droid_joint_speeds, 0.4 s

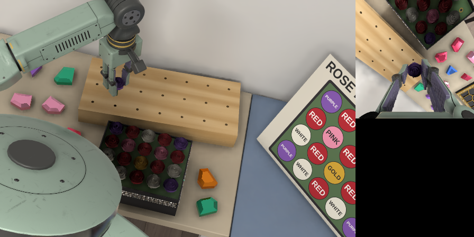R joints -81 109 71 103 68 102 82, 638 195 167, 1 1 -100, -94 34 -1, 31. Torso joints 535. Base. Camera -137 -300 1261, 56 23 -79, 54 -83 13

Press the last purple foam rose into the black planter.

[-0.40, 0.01, -0.31, 0.69, -0.31, -0.05, -0.32, 0.81, -0.004, 0.000, 0.000, 0.000]
